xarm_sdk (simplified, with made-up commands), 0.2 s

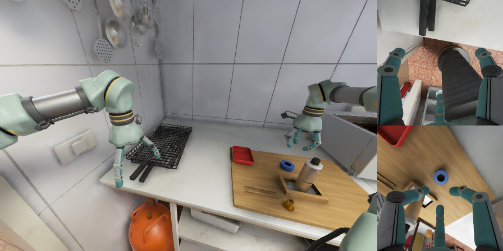R 325 -699 166, 0 0 -100, -40 -92 0, 46, tips 0 -33 145, 26 15 145, -26 15 145. L 482 -15 203, 0 0 -100, 0 -100 0, 142, tips 0 82 147, 71 -41 147, -71 -41 147. Base. Camera 108 -43 499, 81 -39 -44, -43 -90 0
right.set_servo_cartesian([325.3, -698.5, 165.8, 179.8, -0.2, -23.8])
right.set_gripper_position(273)
right.move_thumb(0.0, -33.2, 145.4)
right.move_index(25.5, 15.0, 144.9)
right.move_middle(-25.6, 14.8, 145.0)
left.set_servo_cartesian([482.4, -15.5, 202.6, -179.9, 0.1, 0.0])
left.set_gripper_position(850)
left.move_thumb(0.0, 82.0, 146.6)
left.move_index(71.1, -41.1, 146.5)
left.move_middle(-71.1, -41.1, 146.5)
base.move(0.0, 0.0, 0.0)

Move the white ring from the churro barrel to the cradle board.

right.set_servo_cartesian([297.5, -674.3, 212.2, 179.8, -0.1, -27.5])
right.set_gripper_position(341)
right.move_thumb(0.0, -36.2, 146.2)
right.move_index(31.7, 18.5, 146.2)
right.move_middle(-31.7, 18.1, 146.3)
left.set_servo_cartesian([482.5, -15.7, 202.6, -180.0, 0.0, 0.0])
base.move(0.1, 0.0, 0.0)
